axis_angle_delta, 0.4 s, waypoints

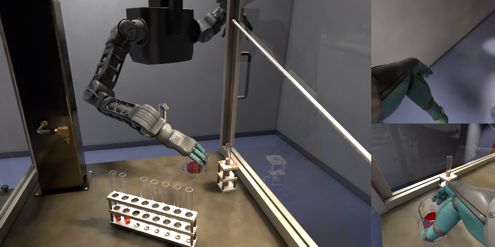R 576 -293 62, -12 57 -81, 98 19 -1, 76, tips 15 1 124, 21 92 126, 4 92 125, -12 92 122. L 364 148 445, 1 -12 -99, -67 -74 9, 96, tips 15 12 123, 21 -106 124, 4 -106 125, -13 -107 122. Camera 1180 -842 501, -71 60 -36, 64 77 0

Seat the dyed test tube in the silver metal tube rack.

right position: 0.0 -0.3 2.1; rotation: -0.64 -0.77 0.00 0.3; gripper: 7.5; thumb: 0.0 0.1 0.0; index: 0.0 0.0 0.0; middle: 0.0 0.0 0.0; ring: 0.0 0.0 0.1
